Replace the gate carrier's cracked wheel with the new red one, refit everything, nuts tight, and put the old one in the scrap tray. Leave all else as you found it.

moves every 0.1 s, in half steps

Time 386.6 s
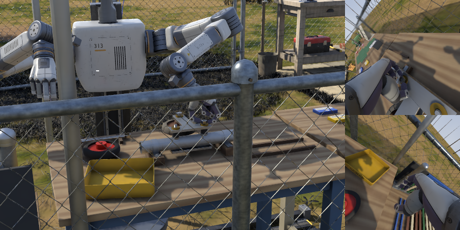C518 R408606609500600500516500401048t515515624i524578625m506579625r490540566l479539560e337594667 L526636637500600500404500528012t517472607i518435608m506455563r490458556l478458551e551562703

L502500500500632500500t500499500i499499500m500500501r500500501l500500501e575502594
L500500500500632500500m500501505r500500503l501502503e579532602
L502500498500630500500t500499500m500500506r500501503l501503504
L504500498498618500500m500500506r500501507l501502505
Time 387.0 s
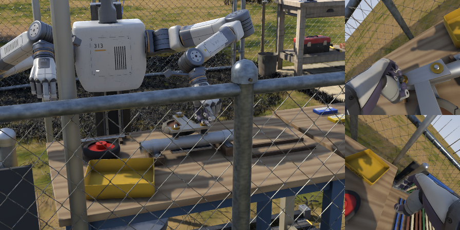C518 R408606609500600500516500401048t515515624i524578625m506579625r490540566l479539560e337594667 L526636637500600501460499592011t517471607i517435608m506455568r490459559l479460554e565566721

L504498496498606500500m500500505
L502498498498594502500m500501505l500500503
L502500496500588502500r500500502
L502500496500582502500i500500499r500500502l500500502
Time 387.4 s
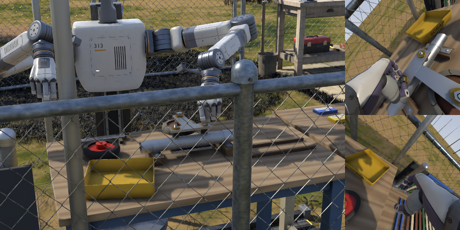C518 R408606609500600500516500401048t515515624i524578625m506579625r490540566l479539560e337594667 L526636636500600500521500598011t517471607i517434608m506456573r490460564l479461558e571571731

L500500496500582500500e506532500
L500500498500584500500
L500502498500588500500
L500500498500594500500
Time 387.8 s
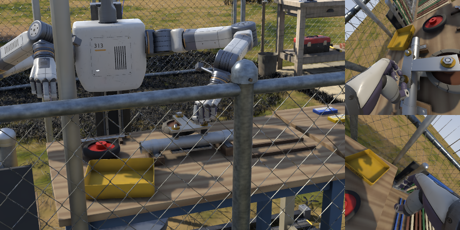C518 R408606609500600500516500401048t515515624i524578625m506579625r490540566l479539560e337594667 L526636636501600500569499572011t517471607i517434608m506456574r490460566l479461559e571577729

L498500498500604500500
L496500498500614500500
L494500498500624502500m500500501
L494500500500632502500e431510389
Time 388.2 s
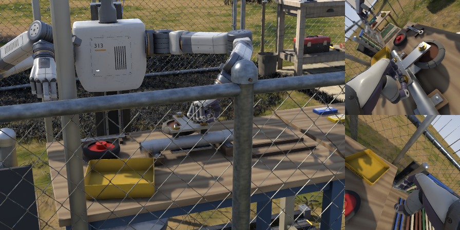C518 R408606609500600500516500401048t515515624i524578625m506579625r490540566l479539560e337594667 L526636636500600500600500505011t517471607i517434608m506456574r490460566l479461559e565583715

L496500500500636500500
L496500500500634498500
L498500502500632498500e412496410
L498500502500634498500e416484428
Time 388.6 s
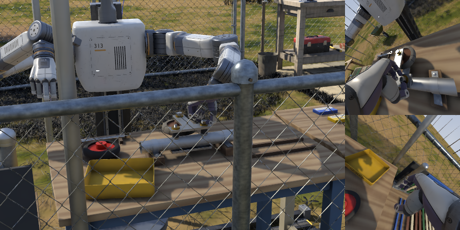C518 R408606608500600500516500401048t515515624i524578625m506579625r490540566l479539560e337594667 L525636636499600499567501426011t517471607i517434608m506456574r490460566l479461559e549584696

L500500502500630496500e425454446
L500500502500626496500e438440463
L502498502500596496500
L502498502502552498500
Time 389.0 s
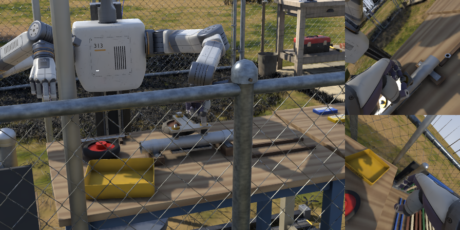C518 R408606609500600500516500401048t515515624i524578625m506579625r490540566l479539560e337594667 L525636636499600500504500400011t517471607i517434608m506456574r490460566l479461559e538575688

hold
hold
hold
L498500500500504500500t500495500i500505500
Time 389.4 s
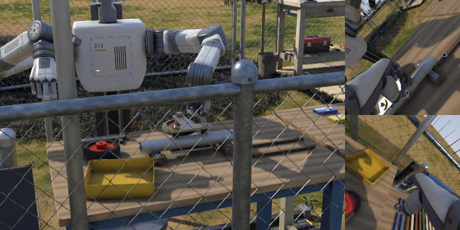C518 R408606609500600500516500401048t515515624i524578625m506579625r490540566l479539560e337594667 L525636636500600500498500400011t517471607i517434608m506456574r490460566l479461559e537575688

L500500500498510500500e498488500
L500500500
L500500500500502500500t500503500i500501500
L500500500500494500500t500500499i500502499m500500499
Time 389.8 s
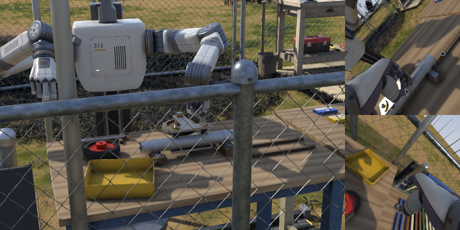C518 R408606609500600500516500401048t515515624i524578625m506579625r490540566l479539560e337594667 L525636636500600500494500400006t517468607i518438608m507456574r490460566l479461559e537573688

L500500500500480500500t501497497i501505497m500500497r500500497l500500498
L502500498500440500500t501494497i501507497l501500497
L502500498500400500500i501506497m500500497
L502500498500374500500t500494498i501507497m500500497r500500497l501499498e550512534
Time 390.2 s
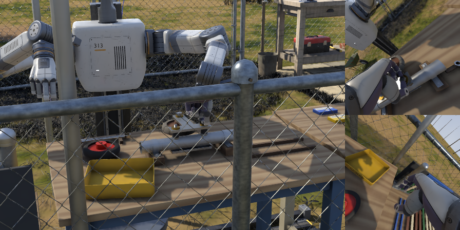C518 R408606609500600500516500401048t515515624i524578625m506579625r490540566l479539560e337594667 L525636636500600500538500407005t518467606i518439607m507456571r490460563l479461556e539576689

L504500498500366500500m500500497l500500498
L504498498500364500500m500500497r500500497l500500498e582494572
L504498498500364502500m500500497r500500497l500500498
L504498500498364502500m500500497l500499498e589480606
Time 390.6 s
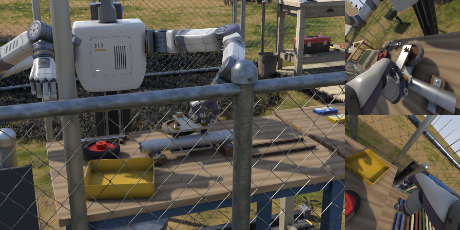C518 R408606609500600500516500401048t515515624i524578625m506579625r490540566l479539560e337594667 L525636636501600500592499460004t517467606i518440607m507456568r491460560l479460554e553576701

L504498500498364502500m500500497r500499497l500499498
L502498502498368500500
L502498502498374500500m500499497l500499498e551470602
L502498502498390502500r499499499
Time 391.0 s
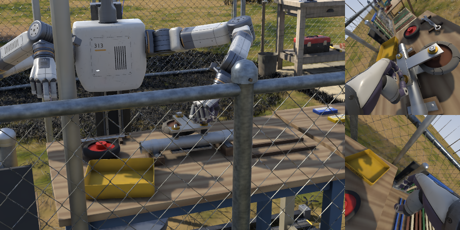C518 R408606609500600500516500401048t515515624i524578625m506579625r490540566l479539560e337594667 L526636636501600501585499553004t517467606i518440607m507456564r491459557l478459552e566571721

L500498502498406502500e513454553
L500498502498416502500
L500498502498422500500r500499499
L500498502498428500500e480434509
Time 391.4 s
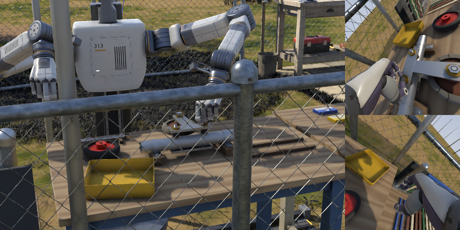C518 R408606609500600500516500401048t515515624i524578625m506579625r490540566l479539560e337594667 L527636636500600500550500587004t517467606i518440607m507455563r490458556l478458551e567562729

L498498502500432500500e480448499
L498500502500436500500e490478496
L498500502500432500500e500506494
L498500502500422500500e505530486
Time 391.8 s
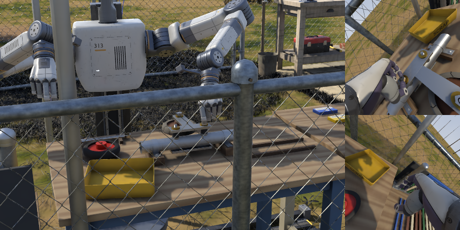C518 R408606609500600500516500401048t515515624i524578625m506579625r490540566l479539560e337594667 L527636637500600500503500600004t516467606i518440607m507455563r490457556l478458551e565556729

L498500500500412500500e505544472
L498500500500400500500e498554452
L498498502500384500500e478542427
L498500502500372500500t503495498
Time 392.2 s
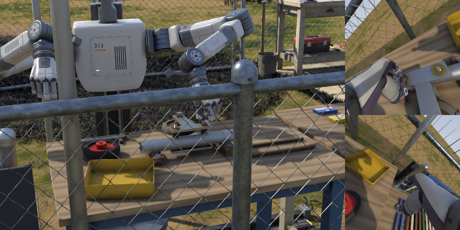C518 R408606609500600500516500401048t515515624i524578625m506579625r490540566l479539560e337594667 L526636637499600500447500585004t516467606i518440607m507455563r490457556l478458551e565565721

L498500500502366498500
L496500500502364498500e421492398
L496500500502362500500e415490406
L496498498502364500500
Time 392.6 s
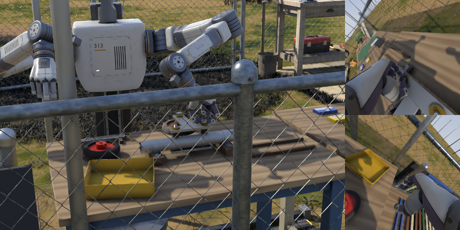C518 R408606609500600500516500401048t515515624i524578625m506579625r490540566l479539560e337594667 L526635637500600498400500502004t517467606i518440607m507455563r490457556l478458551e551564703

L496498498504366500500e431516431
L496500498504388500500e443514449
L498500500502432502500
L498500500502474502500
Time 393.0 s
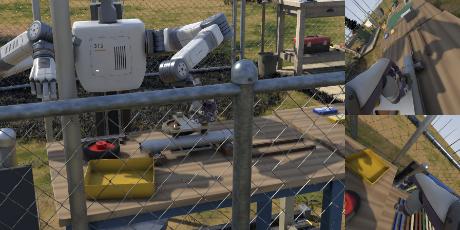C518 R408606609500600500516500401048t515515624i524578625m506579625r490540566l479539560e337594667 L526635637501600499417500445004t517467606i518440608m507455563r490457556l478458551e541566693

hold
hold
L500500500502506502500t501496498i501505497
L500502500502518502500t500498499i500502499
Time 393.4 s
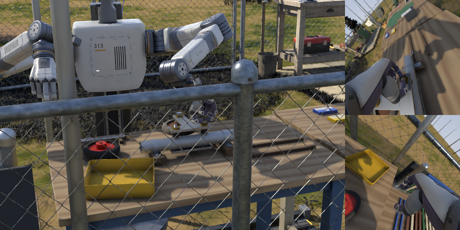C518 R408606609500600500516500401048t515515624i524578625m506579625r490540566l479539560e337594667 L526635637501600499416500445004t517467606i518440608m507455563r490457556l478458551e541566693

L502502500502558502500t500501500i500499500
L502502500502598500500t500503500i500497500e538476540
L504502502502626500500t500504501i500497500
L502502502502632500500e568480575
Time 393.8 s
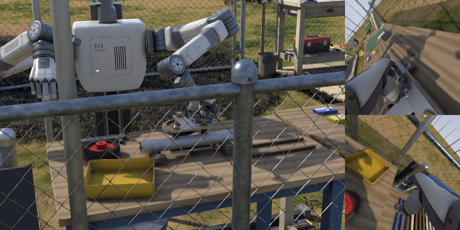C518 R408606608500600500516500401048t515515624i524578625m506579625r490540566l479539560e337594667 L526636637500600499400500495009t518470606i518437608m507455563r490457556l478458551e547562699

L502500502502632500500t500502500
L502500500500632500500e577506594
L502500498500634502500i500499500m500501505r500500503l500500503e583532606
L502500498500632502500m500502507r500501504l500501503
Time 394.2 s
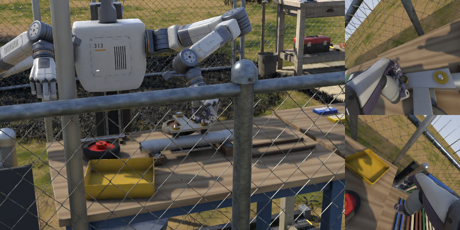C518 R408606609500600500517500401048t515515624i524578625m506579625r490540566l479539560e337594667 L526636637500600500433500574011t518472606i518436608m507456564r490457556l478458551e561563716

L504500498500620500500m500501509r500502507l501502506
L504500498498606500500r500501504l500501504
L502500498498596502500m500499504r500500504l500500503
L502500496500588502500r500500502l500500502
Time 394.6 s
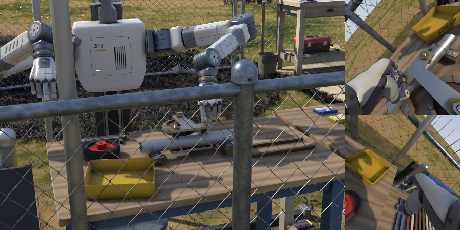C518 R408606609500600500516500401048t515515624i524578625m506579625r490540566l479539560e337594667 L526636637501600500508500600011t518472606i518435608m507456573r490459563l478460557e570570730

L502500496500582502500r500500502
L502500496500580502500m500500501r500500502e506534500
L502500498500584500500r500500502l500500501
L500500498500590500500r500501501
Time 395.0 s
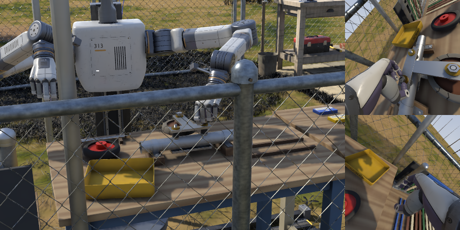C518 R408606609500600500516500401048t515515624i524578625m506579625r490540566l479539560e337594667 L526636636501600501558499581011t518472606i518435608m507456574r490459566l478460559e571576730

L498500498500594500500r500501501
L498502498500604502500l501501501
L498500498500614500500
L496500498500624500500
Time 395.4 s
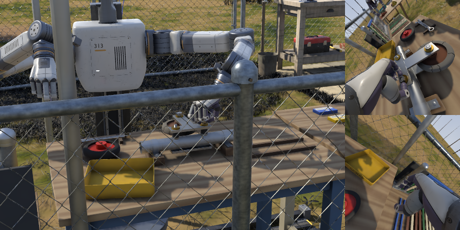C518 R408606609500600500516500401048t515515624i524578625m506579625r490540566l479539560e337594667 L526636636500600500597500526011t518472606i518435608m507456574r490460566l479461560e567582720

L496500500500630500500e433512395
L494502500500634500500
L496500500500634500500e411498398
L496502502500636498500
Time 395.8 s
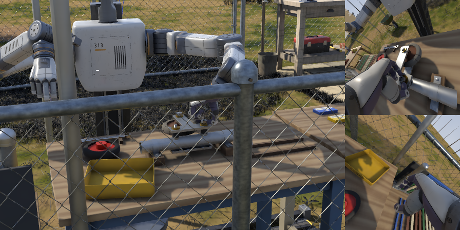C518 R408606609500600500516500401048t515515624i524578625m506579625r490540566l479539560e337594667 L525636636499600499582501442011t518472606i518435608m507456574r490460566l479461560e553584700

L498498502500634498500e414478424
L498498502500630496500e425454446
L502496502500626496500e438438463
L502498504500596496500e461448480
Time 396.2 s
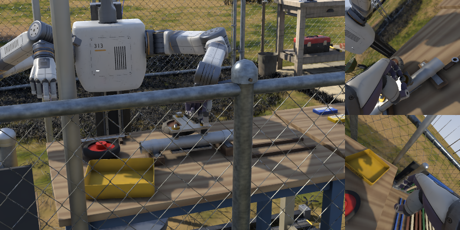C518 R408606609500600500516500401048t515515624i524578625m506579625r490540566l479539560e337594667 L525636636499600500511500401011t518472606i518435608m507456574r490460566l479461560e539577689

L502498502502550496500
hold
hold
L502502500500500500500
hold
